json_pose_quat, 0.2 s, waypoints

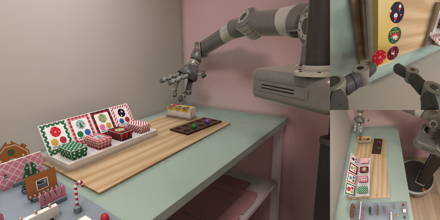R 773 162 115, -19 57 -80, -41 69 59, 30, tips 0 -28 176, 30 124 157, 0 26 178, -30 125 157. Base. Camera -497 637 371, 93 -29 -24, -31 -95 -5
{"arm": {"position": [0.773, 0.162, 0.115], "rotation": [0.022, 0.232, -0.920, -0.315], "gripper": 0.030, "thumb": [0.000, -0.028, 0.176], "index": [0.030, 0.124, 0.157], "middle": [0.000, 0.026, 0.178], "ring": [-0.030, 0.125, 0.157]}, "base": [0.000, 0.000, 0.000]}

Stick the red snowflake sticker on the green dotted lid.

{"arm": {"position": [0.773, 0.164, 0.106], "rotation": [0.020, 0.233, -0.921, -0.313], "thumb": [0.000, -0.027, 0.176]}}
